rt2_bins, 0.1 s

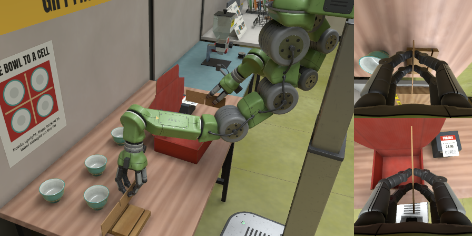R 357 -21 214, 62 3 -79, 4 -100 0, 0, tips 18 -6 146, 18 6 146, -18 6 146, -18 -6 146. L 430 495 77, -2 23 -97, -99 -11 0, 0, tips 18 7 146, 18 -6 146, -18 -6 146, -18 7 146. Base. Camera -55 1131 830, 39 -77 -51, -89 -46 3

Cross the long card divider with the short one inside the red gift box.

0 128 128 128 128 128 128 254 128 128 128 128 128 128 128 128 128 128 128 128 127 127 134 126 131 112 255 128 128 128 128 128 128 128 128 128 128 128 128 128 128 128
